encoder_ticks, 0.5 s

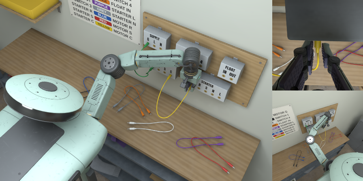R joints -16 115 78 81 -103 -101 -69, 740 -256 258, 19 0 -98, 2 -100 0, 15. Torso joints 620. Base. Camera -202 -593 1410, 52 37 -77, 56 -83 -1
1865,3351,2935,2968,881,900,1258,15,620,0,0,2048

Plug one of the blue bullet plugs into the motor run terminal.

1861,3362,2936,2972,869,902,1254,20,621,0,0,2048
